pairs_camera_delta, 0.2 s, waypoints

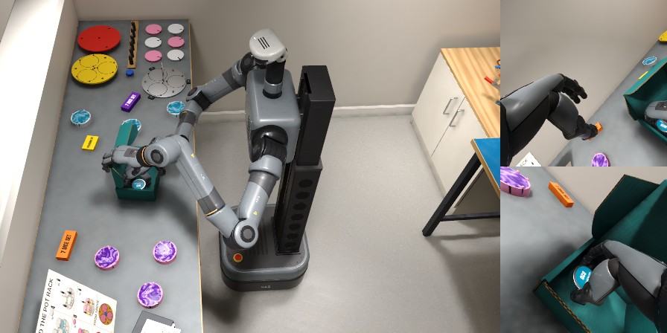R -442 76 1847, -5 62 79, -98 14 -17, 48, tips 17 11 124, 26 76 125, 6 77 125, -15 70 121. L -408 2 1504, -36 51 78, 90 42 14, 59, tips 17 -9 124, 27 -84 124, 6 -84 124, -16 -85 121. Base. Camera 2408, 5 -62 -79

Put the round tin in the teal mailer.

R: position x=+0 y=+8 z=+10 rotation rx=-0.1 ry=+0.0 rz=+0.0 grip=-15 thumb thumb_x=+1 thumb_y=+13 thumb_z=-1 index index_x=-1 index_y=-8 index_z=-1 middle middle_x=+0 middle_y=-4 middle_z=-1 ring ring_x=+0 ring_y=+1 ring_z=+0 | L: position x=+0 y=+0 z=+0 grip=+1 thumb thumb_x=+0 thumb_y=+0 thumb_z=+0 index index_x=+0 index_y=+0 index_z=+0 middle middle_x=+0 middle_y=+0 middle_z=+0 ring ring_x=+0 ring_y=+0 ring_z=+0 | base forward=+0 left=+0 turn_left=+0.0
